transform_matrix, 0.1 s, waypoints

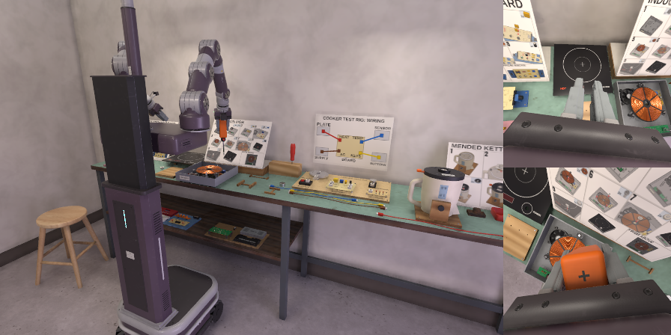R 519 -35 286, 29 22 -93, 63 -78 1, 46. L 450 343 331, 70 -14 -70, -20 -98 1, 16. Base. Camera -950 -963 575, 85 43 -29, 45 -89 -1
right matrix: 0.723 0.628 0.288 0.519 0.589 -0.778 0.219 -0.035 0.361 0.011 -0.932 0.286; gripper: 0.046
left matrix: 0.691 -0.195 0.696 0.450 -0.131 -0.981 -0.145 0.343 0.711 0.009 -0.704 0.331; gripper: 0.016
base: 0.000 0.000 0.000

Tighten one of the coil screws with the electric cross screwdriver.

right matrix: 0.711 0.643 0.286 0.518 0.600 -0.766 0.231 0.006 0.367 0.008 -0.930 0.272; gripper: 0.036
left matrix: 0.691 -0.196 0.696 0.450 -0.132 -0.981 -0.145 0.343 0.711 0.009 -0.704 0.331
